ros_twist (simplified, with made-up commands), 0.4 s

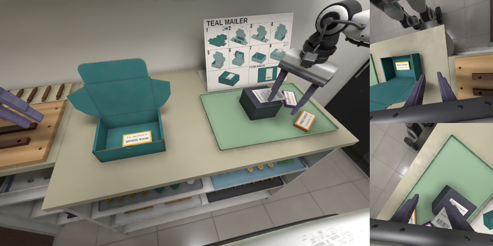R 476 -427 960, 0 1 -100, 89 46 0, 74. L 515 332 1014, 0 -34 -94, -1 94 -34, 34. Base. Head -12 50. Camera 145 -16 1346, 63 -13 -77, -21 -98 0

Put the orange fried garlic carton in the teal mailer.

right_twist: {linear: {x: -0.017, y: -0.266, z: -0.005}, angular: {x: -0.01, y: 0.00, z: 0.25}}
right_gripper: {position: 0.074}
left_twist: {linear: {x: 0.000, y: 0.000, z: 0.000}, angular: {x: 0.00, y: 0.00, z: 0.00}}
left_gripper: {position: 0.034}
cmd_vel: {linear: {x: 0.000, y: 0.000}, angular: {z: 0.000}}
head: {pan: 0.00, tilt: 0.00}
